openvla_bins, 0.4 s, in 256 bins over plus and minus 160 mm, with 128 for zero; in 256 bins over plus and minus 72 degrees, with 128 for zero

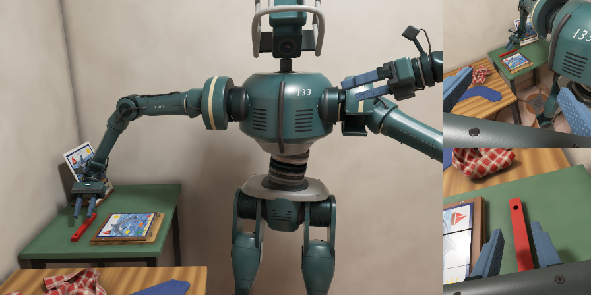R -493 237 1227, 1 80 -60, -100 2 2, 36. L 299 -128 777, -82 20 54, 56 8 82, 110. Base. Camera 1425, -3 -96 -27

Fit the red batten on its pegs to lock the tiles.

129 149 134 128 128 128 84 128 128 128 128 128 128 255 128 128 128
